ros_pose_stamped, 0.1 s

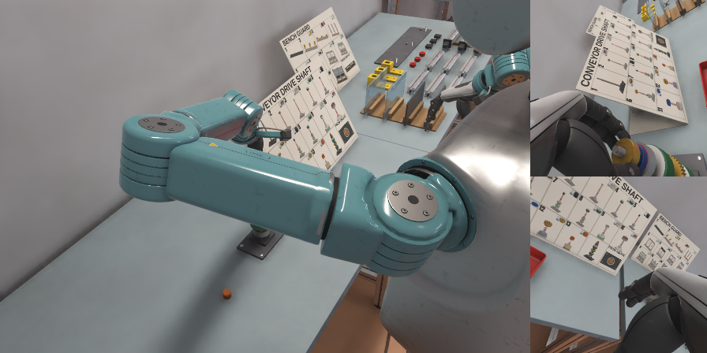R 404 -338 213, 0 0 -100, 100 0 0, 96, tips 15 -12 123, 21 106 124, 4 106 125. L 530 162 241, 0 1 -100, -84 54 0, 25, tips 15 -27 124, 23 -67 125, 6 -66 125. Base. Camera -194 554 844, 69 -39 -61, -54 -84 -6
right_pose: {position: {x: 0.4039, y: -0.3384, z: 0.2133}, orientation: {x: 0.707, y: 0.707, z: 0.000, w: 0.000}}
right_gripper: {position: 0.0960}
right_thumb: {thumb_x: 0.0150, thumb_y: -0.0120, thumb_z: 0.1231}
right_index: {index_x: 0.0212, index_y: 0.1056, index_z: 0.1243}
right_middle: {middle_x: 0.0041, middle_y: 0.1063, middle_z: 0.1253}
left_pose: {position: {x: 0.5295, y: 0.1622, z: 0.2406}, orientation: {x: -0.479, y: 0.878, z: 0.004, w: 0.003}}
left_gripper: {position: 0.0251}
left_thumb: {thumb_x: 0.0145, thumb_y: -0.0266, thumb_z: 0.1238}
left_index: {index_x: 0.0232, index_y: -0.0669, index_z: 0.1252}
left_middle: {middle_x: 0.0058, middle_y: -0.0664, middle_z: 0.1246}
base: {forward: 0.0000, left: 0.0000, turn_left: 0.000}

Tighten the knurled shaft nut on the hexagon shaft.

right_pose: {position: {x: 0.4039, y: -0.3383, z: 0.2126}, orientation: {x: 0.707, y: 0.707, z: 0.000, w: 0.000}}
left_pose: {position: {x: 0.5296, y: 0.1620, z: 0.2406}, orientation: {x: -0.347, y: 0.938, z: 0.002, w: 0.001}}
left_gripper: {position: 0.0103}
left_thumb: {thumb_x: 0.0188, thumb_y: -0.0619, thumb_z: 0.1089}
left_index: {index_x: 0.0210, index_y: -0.0477, index_z: 0.1183}
left_middle: {middle_x: 0.0053, middle_y: -0.0503, middle_z: 0.1179}
base: {forward: -0.0001, left: 0.0000, turn_left: 0.000}
